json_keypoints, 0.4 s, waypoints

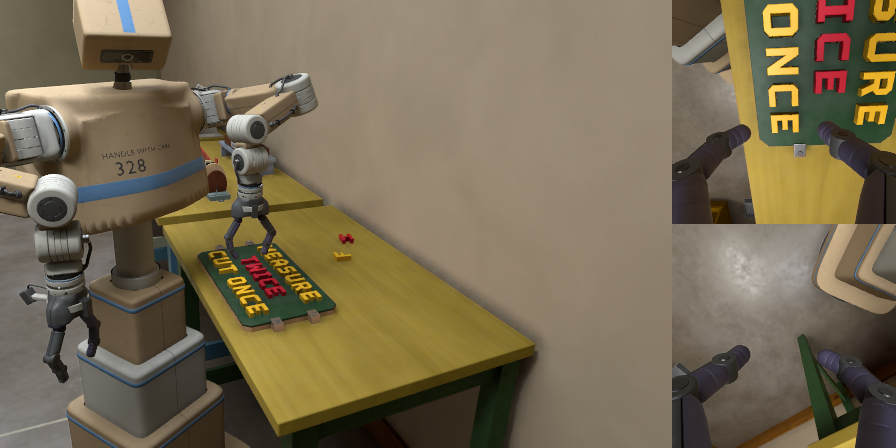R 320 -387 101, 0 0 -100, -33 94 0, 59, tips 0 -38 146, 0 37 146. L 314 100 145, -1 0 -100, 51 86 0, 58, tips 0 38 146, 0 -37 146. Base. Camera 1115 -857 701, -47 81 -36, 85 52 5
{"right": {"points": [320.3, -387.3, 221.5, 333.3, -424.2, 101.4, 307.3, -350.0, 101.5], "thumb": [0.0, -37.9, 145.8], "index": [0.0, 37.4, 146.4]}, "left": {"points": [315.0, 99.8, 264.9, 333.7, 133.9, 144.8, 293.4, 66.7, 145.0], "thumb": [0.0, 37.8, 146.2], "index": [0.0, -37.2, 146.4]}, "base": [0.0, 0.0, 0.000]}

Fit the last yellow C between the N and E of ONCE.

{"done": true}
